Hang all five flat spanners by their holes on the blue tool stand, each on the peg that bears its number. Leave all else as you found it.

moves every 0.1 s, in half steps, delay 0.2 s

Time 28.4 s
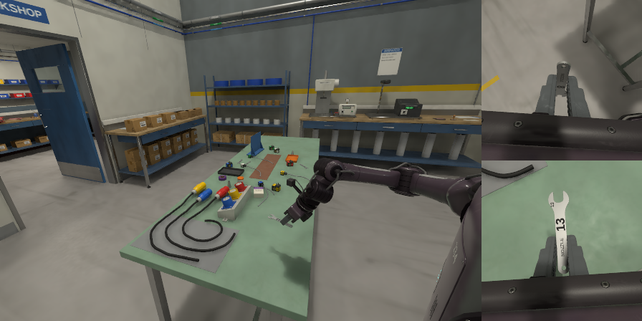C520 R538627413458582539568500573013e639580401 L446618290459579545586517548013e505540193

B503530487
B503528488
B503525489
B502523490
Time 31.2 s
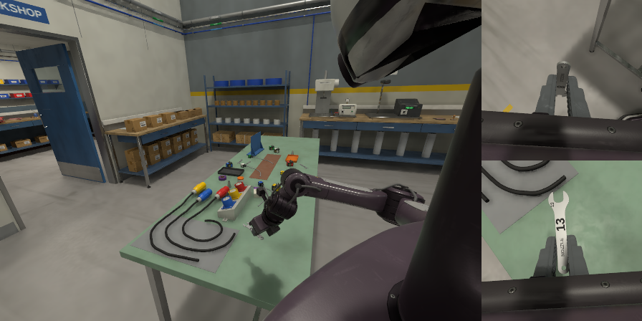C520 R509627401468582547583500556013e604581365 L391618301470579553595517528013e427540194

B520548472
B521550470
B522552469
B523555469
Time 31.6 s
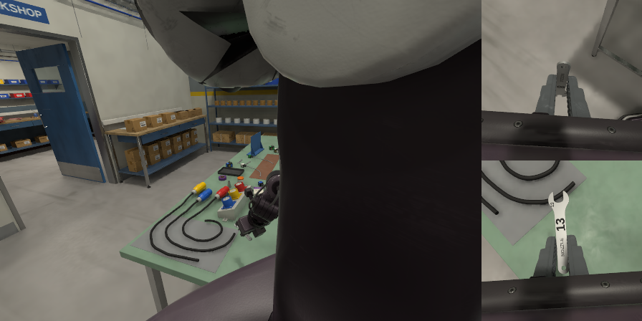C520 R499627400472582550587500549013e591581357 L373618311475579556597517519013e400540201

B524556468
B525558467
B525559466
B525560465
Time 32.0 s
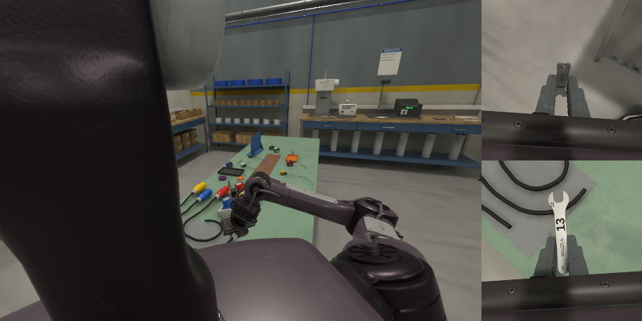C520 R485627402478582552592500539013e574581350 L350618327482579558598517509013e368540213

B526562464
B527563463
B528564462
B528565462
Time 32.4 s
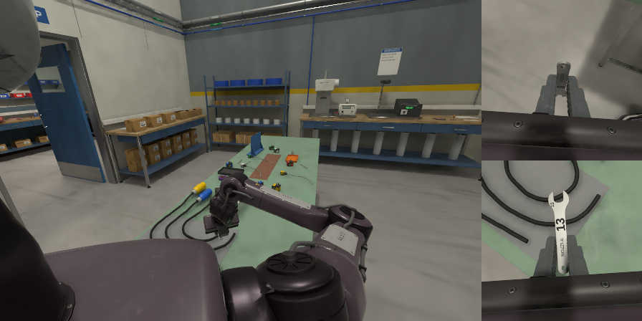C520 R472627404484582555596500528013e554581343 L329618345488579560599517497013e335540229

R502500500 B528566462
B528565462
B528566462
B529567462
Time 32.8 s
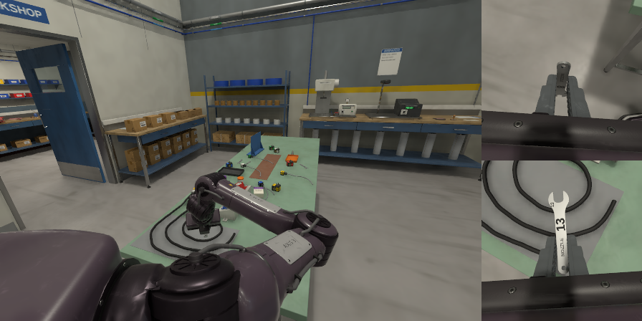C520 R460628408490582556598500518013e533581338 L312618364494579561598517487013e302540251

B529567461
B529566461
B528566462
B528565462
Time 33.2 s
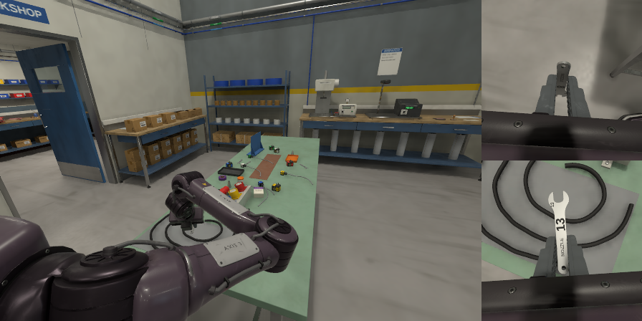C520 R446628414496582557600500506013e511581336 L294618388502579561596517476013e271540277

B528565462
B528565462
B527564463
B527562464
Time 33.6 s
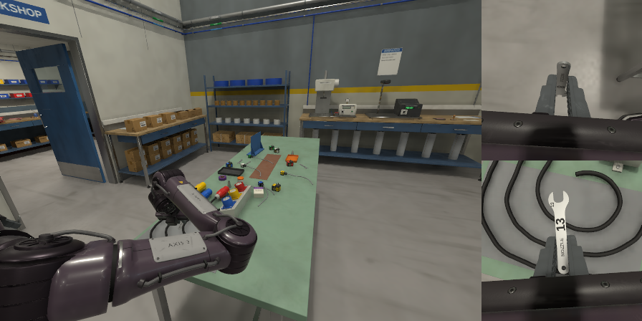C520 R434628421503582557600500495013e489581336 L280618413509579560592517465013e244540305

B526561465
B525560465
B525559466
B524557467
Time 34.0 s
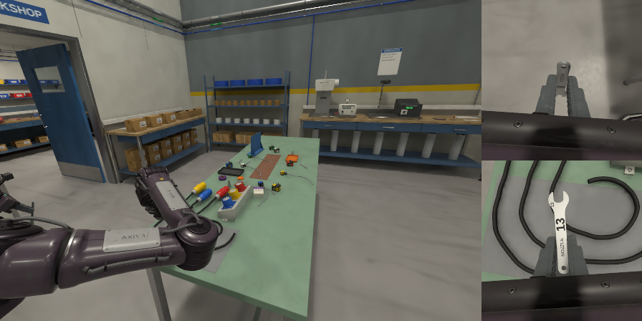C520 R422628431510582556598500482013e469581338 L268618441516579559587517454013e222540335

B523555468
B523553469
B522552470
B521550471
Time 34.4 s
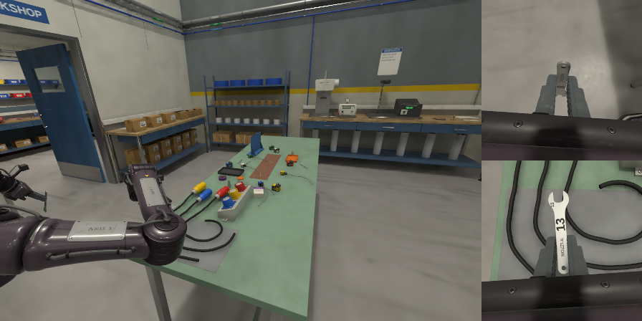C520 R415627438515582555597500474013e451581343 L262618462521579557583517447013e205540364

B520547472
B519545474
B517543475
B516540477
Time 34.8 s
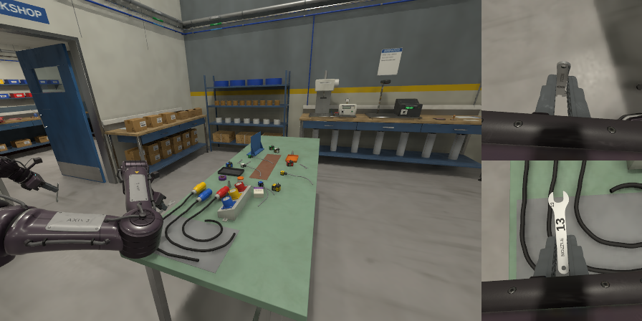C520 R408628446519582553594500466013e436581348 L258618483526579555578517440013e193540390

B516538478
B515535480
B513533481
B512529483
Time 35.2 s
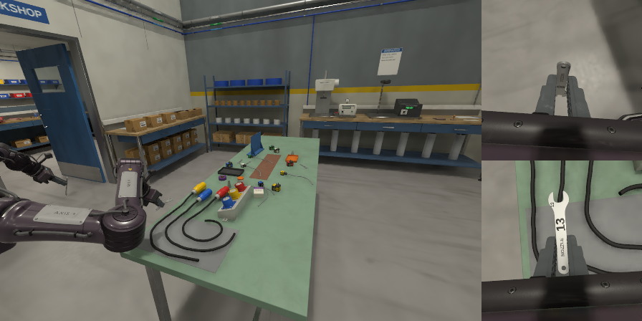C520 R403628452523582552591500460013e424581353 L256618499530579553574517434013e184540411

B511526485
B509524487
B508521488
B507517490
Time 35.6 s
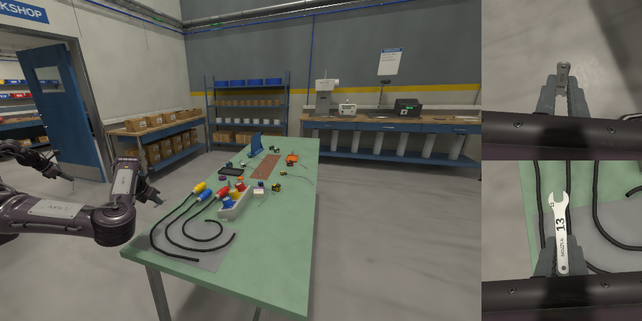C520 R400628457525582551589500455013e416580357 L255618511532579552571517431013e179540426

B506514492
B504511493
B503508495
B502505497
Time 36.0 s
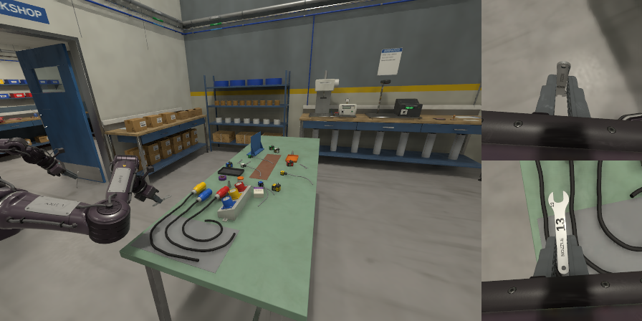C520 R398628460527582550588500453013e412581359 L255618518534579551569517429013e177540435

hold
B501502499
B503505497
B506508495
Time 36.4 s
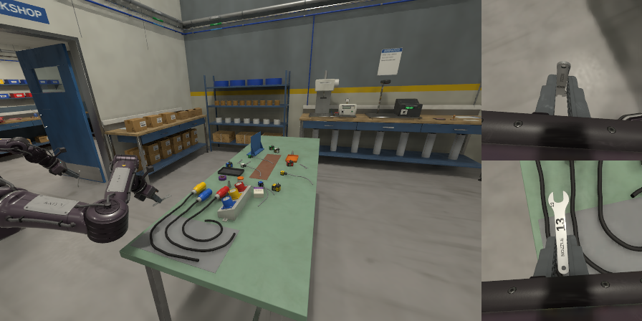C520 R398628460527582550588500452013e411581360 L255617519534579551568517429013e176540437

B508512493
B510515491
B513518488
B515521486
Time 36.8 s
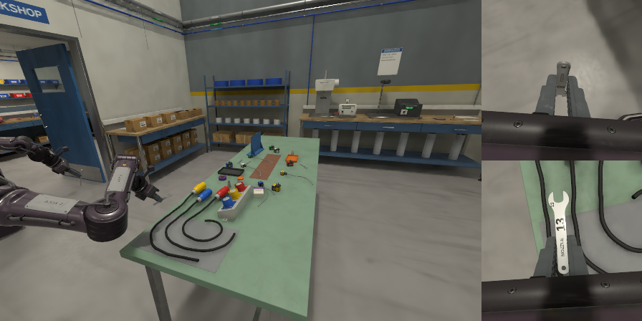C520 R398628464528582549587500450013e408581362 L256618525535579550567517427013e176540445

B517524485
B519527483
B521530481
B523532479
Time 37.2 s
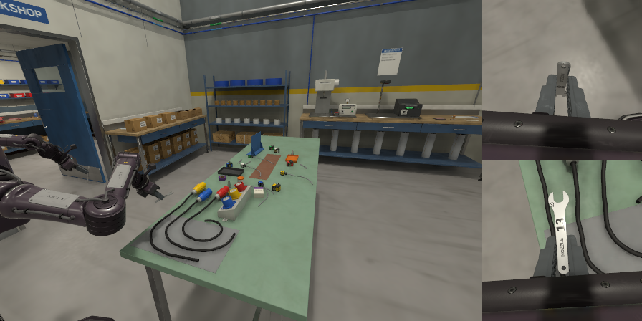C520 R398628470530582548584500447013e404581369 L259618538537579549563517424013e175540462

B525535477
B526538475
B528540474
B531542473
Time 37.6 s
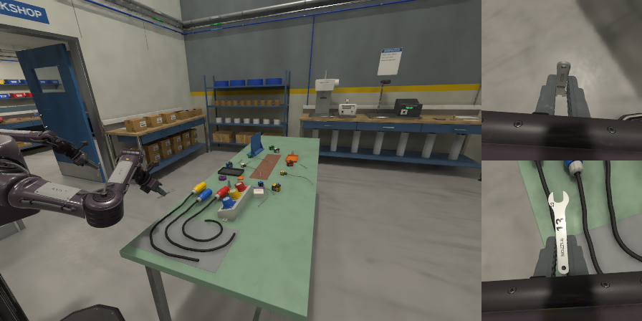C520 R398628479534582546581500441013e397581378 L264618557540579546558517420013e175540486

B533545471
B534547469
B535549468
B536551467
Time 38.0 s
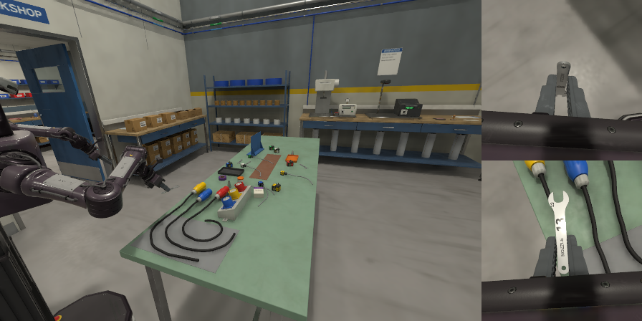C520 R399628491538582543575500434013e389581390 L273618580544579542551517415013e178540518

B538553466
B539554465
B540555464
B541556463
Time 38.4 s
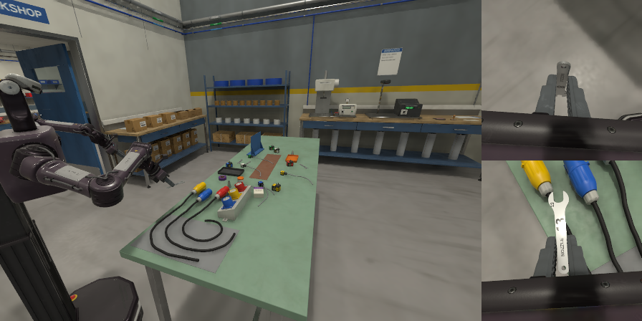C520 R402627507542582538567500425013e381581406 L287618611549579536540517410013e185540555

B542558463
B543559462
B544559461
B544560461
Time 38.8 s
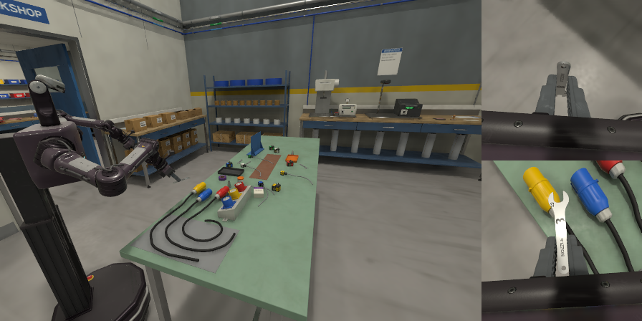C520 R407628521546582534559500419013e375581424 L303618635552579531531517406013e197540595

B544560461
B545561460
B545561460
B544561460
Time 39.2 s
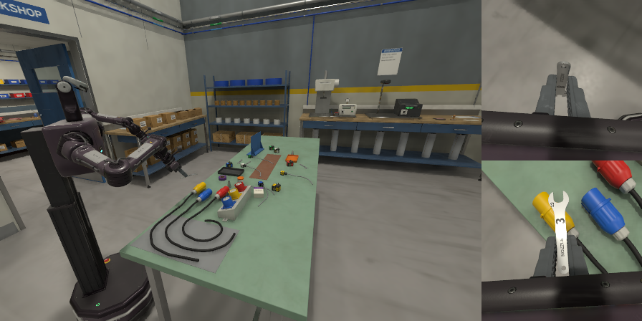C520 R414627536550582528549500413013e371581444 L324618662556579525519517403013e215540635

B544560460
B544560461
B544560461
B543559462
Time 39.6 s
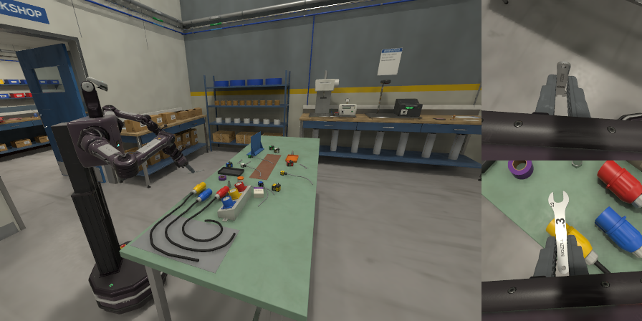C520 R423627550553582521538500407013e369581464 L349618686558579518507517402013e237540672

B542558462
B541557463
B541555464
B540554465
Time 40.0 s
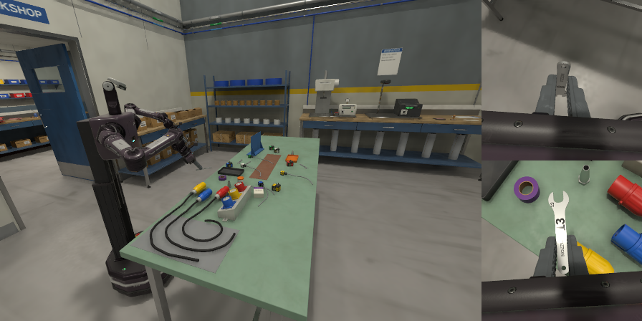C520 R433628563555582515527500404013e369581483 L376618706560579511496517401013e262540706

B538553465
B537552466
B536550468
B535548469
